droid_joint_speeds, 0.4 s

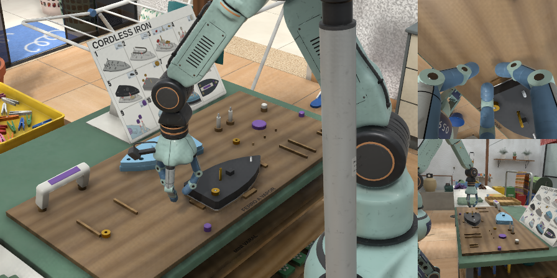R joints -22 19 122 -6 33 89, 363 148 87, 0 -1 -100, 47 -88 1, 24, tips 0 -21 147, 17 10 146, -17 10 146. Torso joints 281. Base. Camera -476 990 912, 57 -65 -50, -75 -66 0

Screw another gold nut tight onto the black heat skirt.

[-0.25, 0.26, -0.43, -0.02, 0.20, -1.35, 0.81, 0.000, 0.000, 0.000, 0.000, 0.000, 0.000, 0.000, 0.000, 0.000, 0.000, 0.000, 0.000, 0.000]
